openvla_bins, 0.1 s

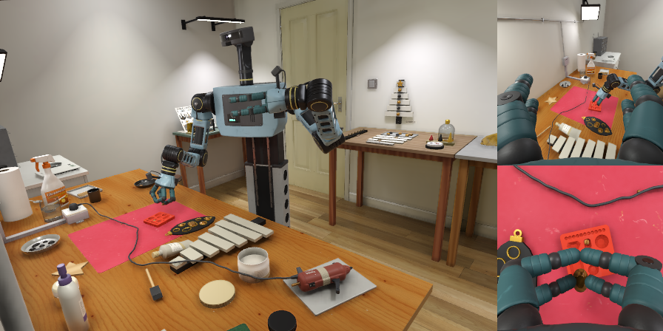R -367 165 1251, -25 97 -2, -69 -16 71, 0, tips 19 -7 108, 19 7 108, -19 13 108, -19 -13 109. L -18 -178 884, -93 4 36, 34 -27 90, 112, tips 19 66 131, 19 -66 131, -19 -66 131, -19 66 131. Base. Camera 568, -7 -95 -29

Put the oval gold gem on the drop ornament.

141 132 115 128 134 130 0 128 128 128 128 128 128 128 128 128 128 128 128 128 128 128 128 128 128 255 128 128 128 128 128 128 128 128 128 128 128 128 128 128 128
